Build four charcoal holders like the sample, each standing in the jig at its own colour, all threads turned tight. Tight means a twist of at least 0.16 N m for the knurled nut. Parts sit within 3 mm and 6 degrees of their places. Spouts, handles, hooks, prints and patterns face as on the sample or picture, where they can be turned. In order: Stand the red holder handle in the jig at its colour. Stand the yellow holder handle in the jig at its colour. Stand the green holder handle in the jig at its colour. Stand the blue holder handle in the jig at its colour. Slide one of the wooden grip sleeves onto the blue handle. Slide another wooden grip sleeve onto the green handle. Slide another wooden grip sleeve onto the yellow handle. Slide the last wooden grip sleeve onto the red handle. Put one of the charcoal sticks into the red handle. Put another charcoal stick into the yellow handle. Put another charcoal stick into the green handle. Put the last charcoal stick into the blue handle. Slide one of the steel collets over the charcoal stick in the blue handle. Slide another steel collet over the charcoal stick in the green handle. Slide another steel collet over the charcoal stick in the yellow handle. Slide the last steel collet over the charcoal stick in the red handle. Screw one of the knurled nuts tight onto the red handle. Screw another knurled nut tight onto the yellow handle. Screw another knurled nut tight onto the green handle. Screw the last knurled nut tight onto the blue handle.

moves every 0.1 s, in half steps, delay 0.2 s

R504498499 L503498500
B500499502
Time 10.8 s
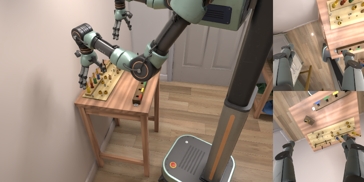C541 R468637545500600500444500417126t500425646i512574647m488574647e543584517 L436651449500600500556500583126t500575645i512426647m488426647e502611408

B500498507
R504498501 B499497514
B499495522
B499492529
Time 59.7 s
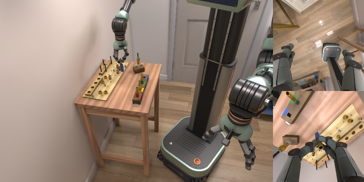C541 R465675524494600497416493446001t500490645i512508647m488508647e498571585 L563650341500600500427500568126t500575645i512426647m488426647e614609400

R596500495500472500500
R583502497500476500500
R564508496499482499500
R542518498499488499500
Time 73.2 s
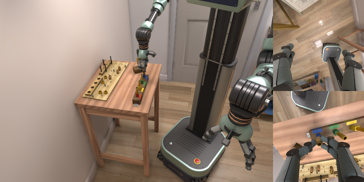C541 R498692522498600496459495409010t500486646i512513647m488514647e536593582 L564650341500600500427500568126t500575645i512426647m488426647e614609400

hold
hold
hold
hold
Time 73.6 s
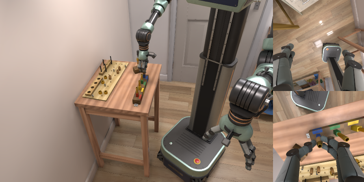C541 R498693522498600496459495409010t500486646i512513647m488514647e537594582 L564650341500600500427500568126t500575645i512426647m488426647e614609400

hold
R500500500
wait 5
R501498501t500503499i500497499m500497499
Rt500501500i500499500m500499500
R501496501t500499500i500501500m500501500
R501492501t500498500i500502500m500503500
R501484501t500497500i500504500m500504500
R500474503t500496500i500505500m500505500
R499460504500504500500t500496500i500505500
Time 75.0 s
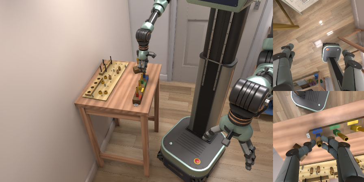C541 R498693522498600496459495409013t500484646i512514647m488515647e537593582 L563650341500600500427500568126t500575645i512426647m488426647e614609400

R491452508500510500500
R470458524500528500500
R449472539501546499500
R433488552500562497500
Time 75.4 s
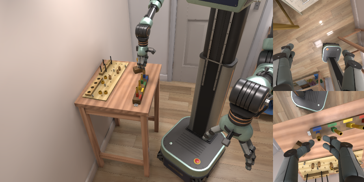C541 R497685523498600496456495410022t500480646i512519647m488519647e529586587 L564650341500600500427500568126t500575645i512426647m488426647e614609400

R423502559500570497500
R422512560500572500500
R426518559501570501500
R427524557501570501500
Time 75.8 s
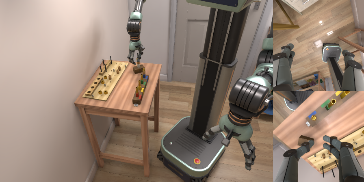C541 R483682534498600497423497437023t500480646i512520647m488520647e506569590 L563650341500600500427500568126t500575645i512426647m488426647e614609400

R426530559501570501500
R429538556499566501500
R434544550500560503500
R449548539501546501500
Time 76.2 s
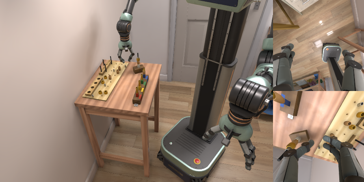C541 R466687546497600500401497485023t500480646i512520647m488520647e501569587 L563650341500600500427500568126t500575645i512426647m488426647e614609400

R466548528501534501500
R483536514501518501500
R496522507501506501500
R501510501
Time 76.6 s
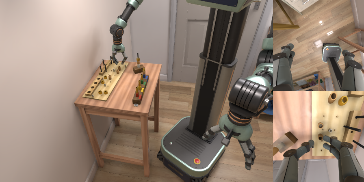C541 R455697555497600500402497519023t500480646i512520647m488520647e506583582 L563650341500600500427500568126t500575645i512426647m488426647e614609400

R503502500
hold
hold
hold
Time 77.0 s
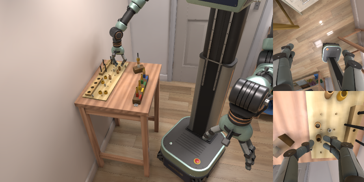C541 R454701556497600501403496524023t500480646i512520647m488520647e507587580 L563650341500600500427500568126t500575645i512426647m488426647e614609400

hold
R503496500
hold
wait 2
R503514500
